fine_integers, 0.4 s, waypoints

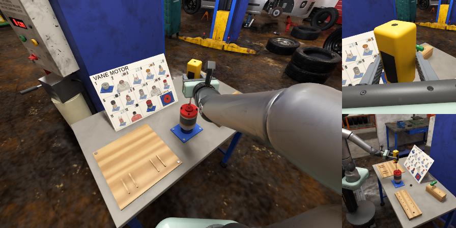R 535 89 325, 97 17 -17, 17 -99 0, 55. Base. Head 2 45. Camera 14 153 645, 70 3 -71, 4 -100 0
53498,8894,32530,-23173,-1969,-19450,5480,0,0,0,378,7884

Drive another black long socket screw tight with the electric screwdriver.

51243,9087,31444,-23167,-1974,-19454,4470,1,-6,5,353,7889
